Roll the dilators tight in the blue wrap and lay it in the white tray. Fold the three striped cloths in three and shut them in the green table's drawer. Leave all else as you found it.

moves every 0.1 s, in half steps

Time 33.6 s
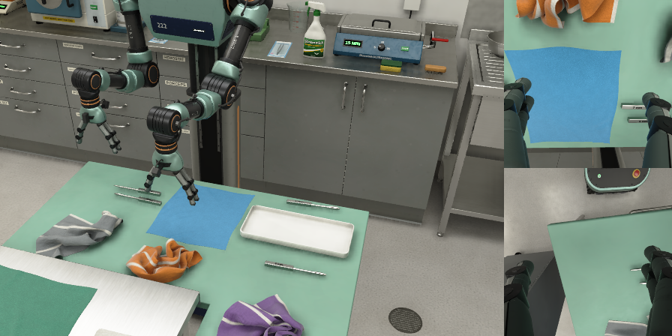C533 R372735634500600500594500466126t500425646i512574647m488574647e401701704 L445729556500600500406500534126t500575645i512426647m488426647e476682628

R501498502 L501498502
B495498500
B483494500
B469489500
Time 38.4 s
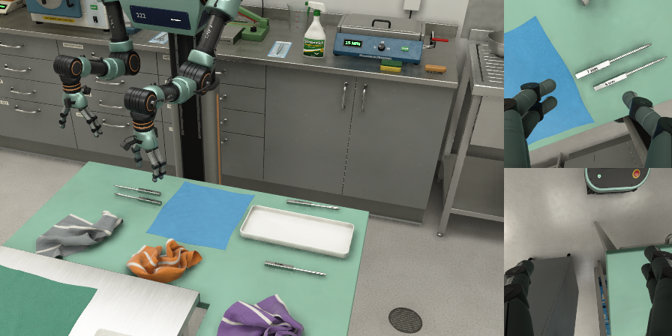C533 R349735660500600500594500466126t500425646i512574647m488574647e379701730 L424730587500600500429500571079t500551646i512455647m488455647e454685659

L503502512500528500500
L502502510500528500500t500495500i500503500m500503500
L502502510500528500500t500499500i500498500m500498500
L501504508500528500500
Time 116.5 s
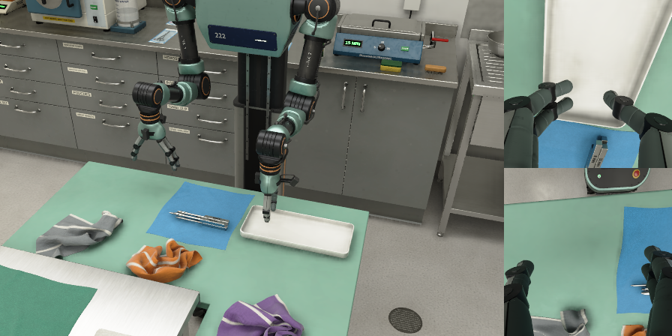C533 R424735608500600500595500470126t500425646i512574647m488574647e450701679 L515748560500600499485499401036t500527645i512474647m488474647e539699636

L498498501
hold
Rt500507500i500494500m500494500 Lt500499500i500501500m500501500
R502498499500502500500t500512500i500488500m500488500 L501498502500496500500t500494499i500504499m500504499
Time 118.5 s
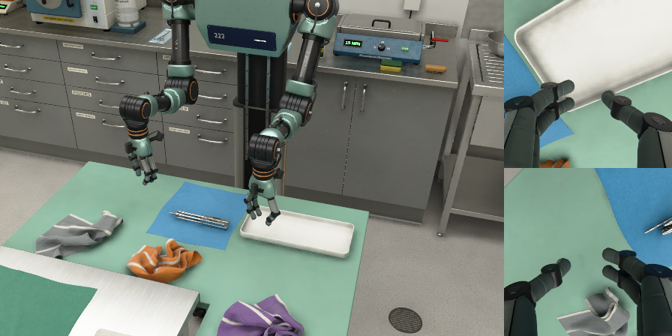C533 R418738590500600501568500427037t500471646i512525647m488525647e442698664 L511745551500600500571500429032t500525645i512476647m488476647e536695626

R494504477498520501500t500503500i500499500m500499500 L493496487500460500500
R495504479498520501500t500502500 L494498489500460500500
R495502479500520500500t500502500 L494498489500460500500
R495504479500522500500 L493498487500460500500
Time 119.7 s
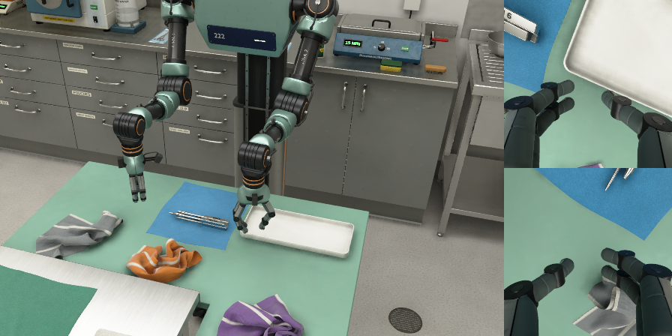C533 R417743574500600501526501404032t500475646i512524647m488524647e438692651 L504747542501600501599499514032t500525645i512476647m488476647e532690617

R507508476498520501500 L485502493498462501500
R507508478500522500500 L485502493498462501500
R508508480500522500500 L485502493501460502500
R508508480498520501500 L483502493501460502500
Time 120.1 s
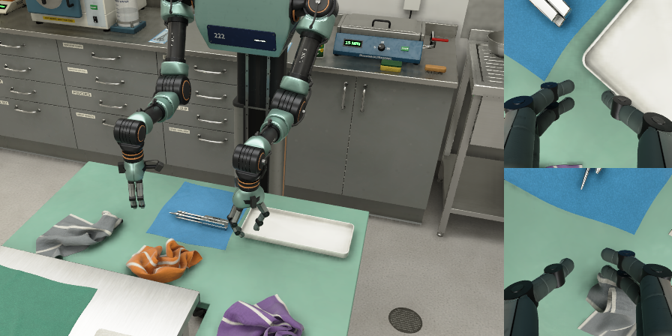C533 R418745569500600501511501401032t500475646i512524647m488524647e438690646 L500747540500600500591500541032t500525645i512476647m488476647e530688614

R510508480497520499500 L483502493500460500500
R510508481499520498500 L484504497500460500500
R511508483500520500500 L484502497498460501500
R512508485500520500500 L482502498498460501500
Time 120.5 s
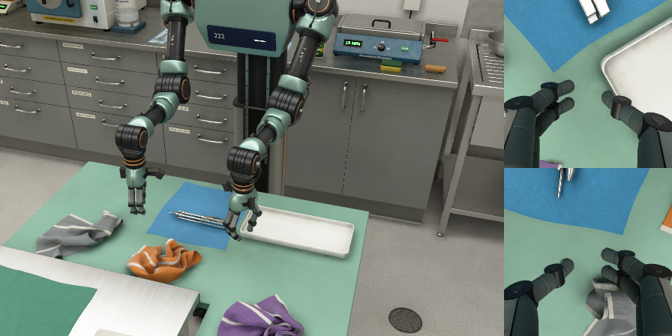C533 R420747564500600500496500400032t500475646i512524647m488524647e438687642 L497749538500600500575500566032t500525645i512476647m488476647e528686612

R514508486500520500500 L482504498500460500500
R514506486498518501500 L481504500500462500500
R517506488498518501500 L479504501500462500500
R521508486500520500500 L476506504500460500500
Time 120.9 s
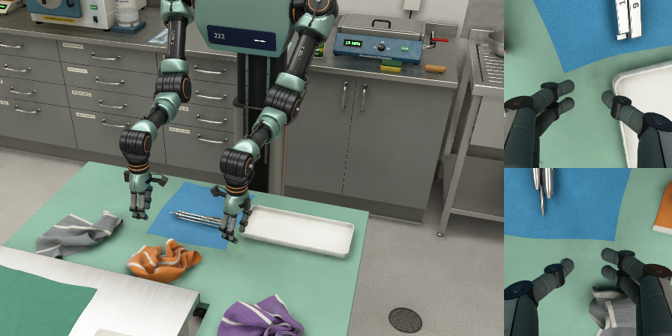C533 R423749561500600500484500401032t500475646i512524647m488524647e439685640 L493750538500600500556500583032t500525645i512476647m488476647e525684611

R522508484500518500500 L474506505500462500500
R526510484500516500500 L470506504500464500500
R530512483500514500500 L469508507500470500500
R533512484498510501500 L465510510498482501500
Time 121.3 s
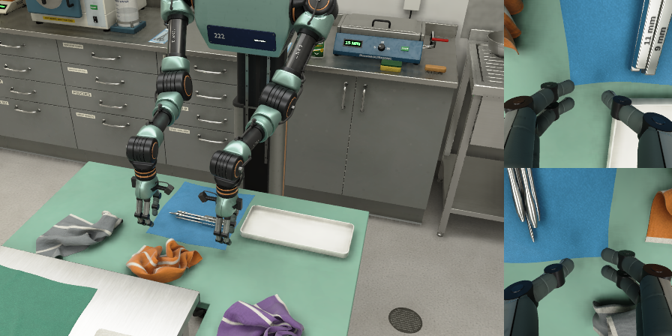C533 R428752557500600501472501404032t500475646i512524647m488524647e441682635 L486752539500600501533499594032t500525645i512476647m488476647e522681609

R531510487 L466510512
R526508491 L474506509500498500500
R517504494 L486502507
L493500505
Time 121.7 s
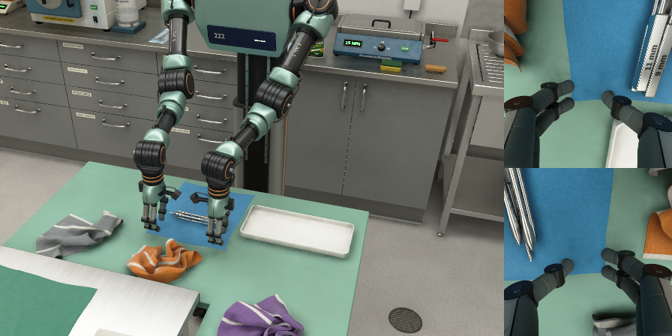C533 R433754554500600500470500405032t500475646i512524647m488524647e443679633 L480754540500600500530500596032t500525645i512476647m488476647e518678608

R503498501
hold
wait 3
R501496504
R502496506 L503498503
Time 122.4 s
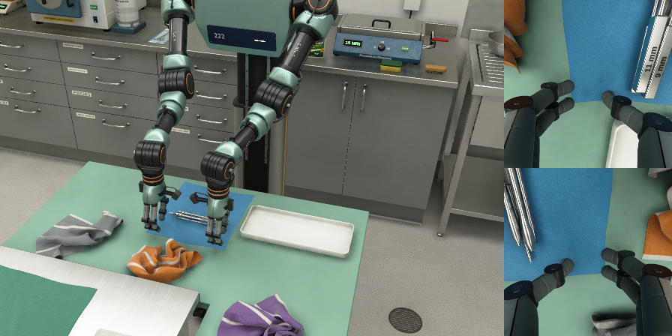C533 R433754555500600500470500405032t500475646i512524647m488524647e443679633 L480754540500600500530500595032t500525645i512476647m488476647e518678608

hold
hold
hold
R499500503
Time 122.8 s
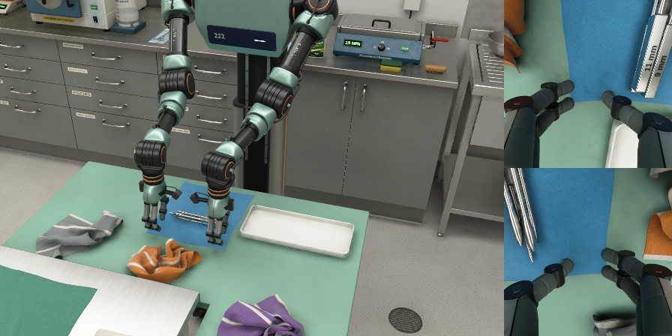C533 R434754555500600500470500405032t500475646i512524647m488524647e443679633 L481754540500600500530500595032t500525645i512476647m488476647e518679609

R499502503 L501502504
R501506504 L499506504
R502508506 L499508504
R502510506 L499508504
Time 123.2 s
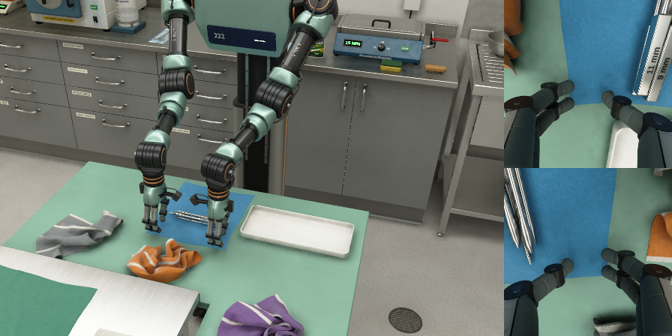C533 R434755555500600500470500405032t500475646i512524647m488524647e443679633 L480756540500600500530500595032t500525645i512476647m488476647e518678608

R500510506 L502510506
R499506504 L502506506
R501504504 L501502504
hold
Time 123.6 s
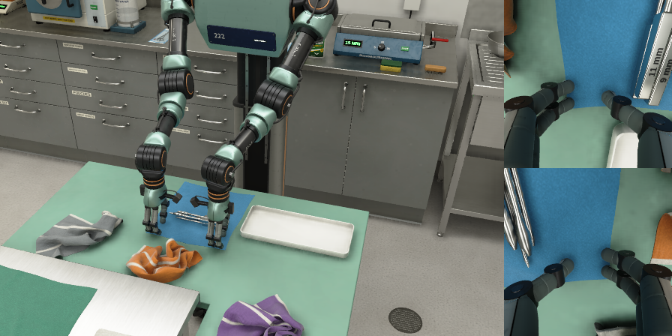C533 R434758555500600500470500405032t500475646i512524647m488524647e442679633 L480758541500600500530500595032t500525645i512476647m488476647e518678608

hold
L501498504
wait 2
R501500504 L501500504
R501502504 L501504504
R501504504i500501500m500501500 L501506504
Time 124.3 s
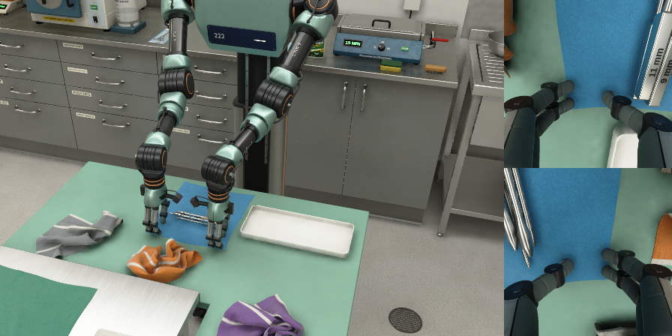C533 R434758555500600499470499405031t500475645i512524647m488524647e443679633 L480758541500600500530500595032t500525645i512476647m488477647e518678608

hold
R499504503502500499500 Li500499500
R499506503
Lm500499500
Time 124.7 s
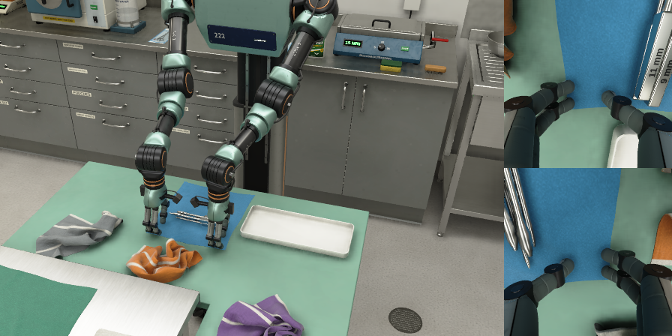C533 R434758555500600500470500405031t500475645i512523646m488523646e442678632 L480758541500600500530500595032t500525645i512476646m488476646e518678608

hold
R501504504
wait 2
Rt500505500i500496500m500496500 Lt500496500i500504500m500504500
R501504508 L503504508
R501506510i500496500m500496500 L503504509t500496500
R504504511t500504500i500496500m500496500 L503504509t500496500i500504500m500504500
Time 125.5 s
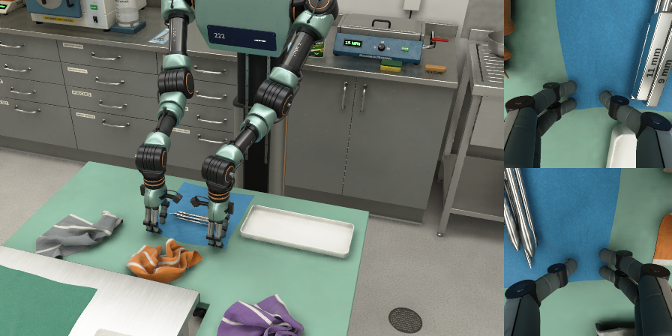C533 R434758556500600500470500405024t500479645i512520646m488520646e442679633 L480758541500600500530500596025t500521645i512480646m488480646e518679609

R504504511t500504500i500496500m500496500 L505504509t500496501i500504501
R503504509t500504500 L505504509t500496501m500503501
R501506510t500504501i500496501m500496501 L505504509t500496501i500504501m500503501
R503506509 L503506509t500495500i500505500m500504500
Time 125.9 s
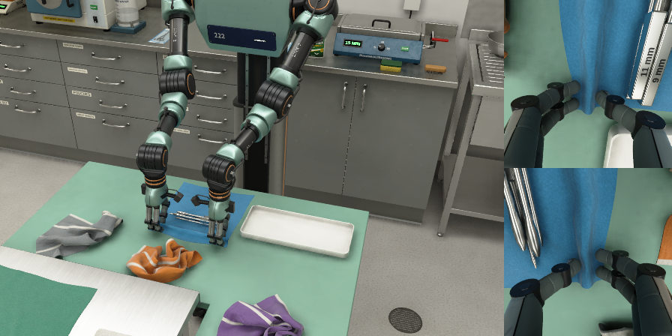C533 R434758557500600500470500405014t500484645i512516646m488516646e443681634 L481758543500600500530500595017t500517646i512483647m488483647e519680610

R503504509t500504501i500496501m500496501 L503506509t500494500i500505500m500505500
R503506509t500505500i500495500m500495500 L505506509t500494500i500505500m500505500
R501506510t500505500i500495500m500495500 L505504509t500495500i500505500m500504500
R501506510t500505500i500495500m500495500 L505504509t500495500i500505500m500504500
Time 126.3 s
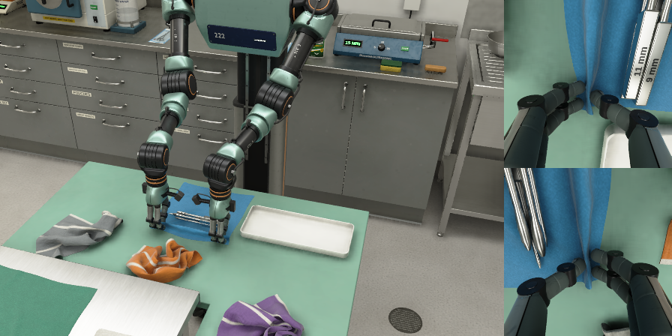C533 R435758558500600500470500405005t500489645i512512647m488511646e444682636 L481758544500600500530500595006t500511646i512489646m488488646e519681612

R503506508t500504500i500495500m500496500 Lt500495500i500505500m500504500
R503504508t500504500i500495500m500496500 Lt500495500i500504500m500504500
Rt500504500i500496500m500496500 L503506503t500495500i500504500m500504500
R501506504t500504500i500495500m500495500 Lt500495500i500505500m500504500
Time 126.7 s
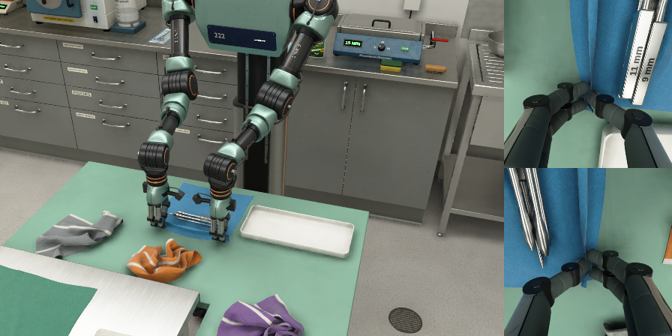C533 R435758559500600500470500405000t500494645i512507647m488507647e445682636 L482758545500600500530500595000t500506646i512493647m488492646e519682613

Rt500501500i500495500 L503506501t500500499m500505500
R501506504i500494500m500496500 L503506501t500500499i500501499m500506499
Rt500507497i500494498m500494498 Lm500507499
Rt500518491i500487493m500487493 Lt500494497i500505498m500504498
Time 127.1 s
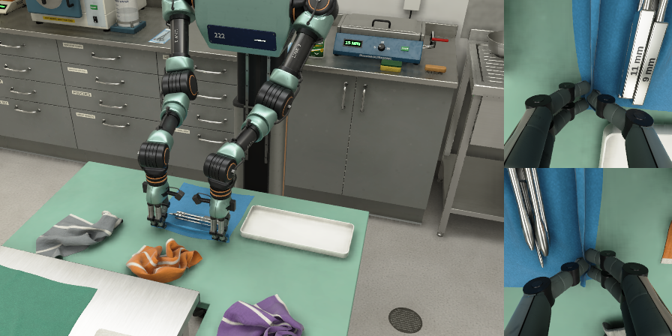C533 R435757559500600500470500405000t500492646i512505648m488506648e444682636 L481758544500600500530500595000t500507646i512494647m488495647e519682612

Rt500527484i500481489m500480489 Lt500484493i500513495m500511495
Rt500528483i500479488m500479488 Lt500475486i500519491m500517490
Lt500473484i500521489m500520489
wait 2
R499504504 L503504503
